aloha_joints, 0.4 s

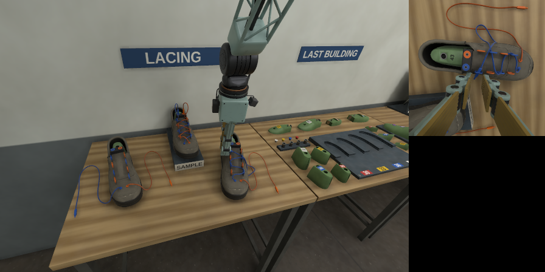R joints 5 39 103 -2 32 103, 832 -78 138, 10 -3 -99, -96 27 -11, 24. Torso joints 162. Camera 305 176 585, 79 -25 -56, -28 -96 3
[0.088, 0.682, 1.792, -0.039, 0.564, 1.793, 0.14, 0.162]

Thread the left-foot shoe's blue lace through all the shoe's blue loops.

[0.088, 0.682, 1.793, -0.038, 0.563, 1.790, 0.00, 0.162]
